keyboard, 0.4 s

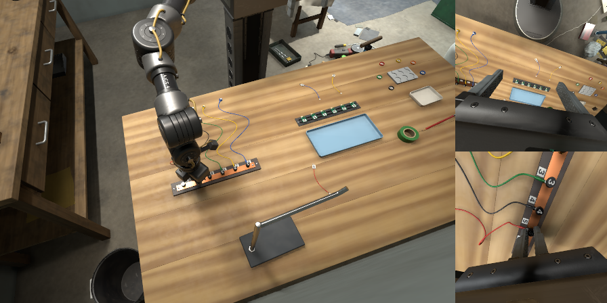R -137 735 321, 0 100 0, 76 0 -64, 13. L 230 449 773, 0 100 0, 93 0 38, 110. Base. Camera 771, -4 87 50, 100 5 0

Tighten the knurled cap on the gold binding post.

R> q3 z15
